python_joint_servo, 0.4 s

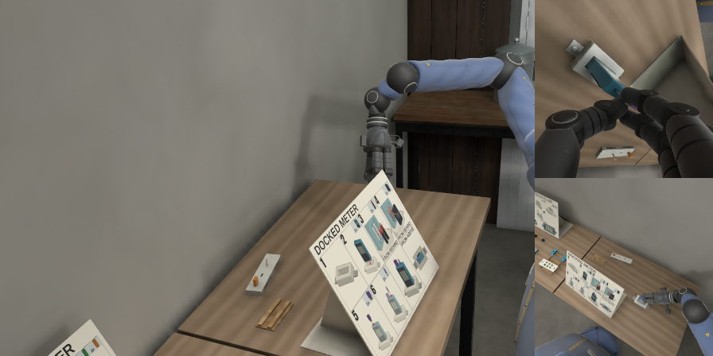R joints 144 57 -115 119 -59 54 42, 576 -192 144, -10 54 -84, -59 64 49, 0, tips 0 -6 176, 15 5 178, -15 5 177. Torso joints 356. Base. Camera 168 1326 894, 40 -82 -40, -91 -40 -10
arm.servo_j([2.518, 0.996, -2.014, 2.076, -1.032, 0.936, 0.741])
arm.gripper.move(0.000)
arm.move_thumb(0.000, -0.006, 0.176)
arm.move_index(0.015, 0.005, 0.178)
arm.move_middle(-0.015, 0.005, 0.177)
torso.move(0.356)
base.move(0.000, 0.000, 0.000)

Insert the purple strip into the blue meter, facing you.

arm.servo_j([2.514, 0.998, -2.015, 2.082, -1.030, 0.930, 0.742])
arm.move_thumb(0.000, 0.002, 0.172)
arm.move_index(0.015, -0.004, 0.174)
arm.move_middle(-0.015, -0.002, 0.174)
